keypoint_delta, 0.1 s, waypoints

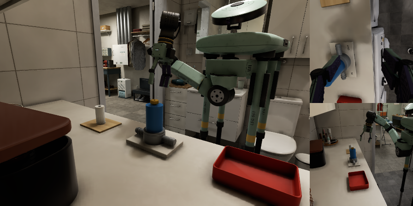R 14 102 705, -18 97 -17, 64 25 73, 75. Base. Camera 297, 0 26 97, 100 0 0

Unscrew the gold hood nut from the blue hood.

R490490441492499506508501490 B500500500
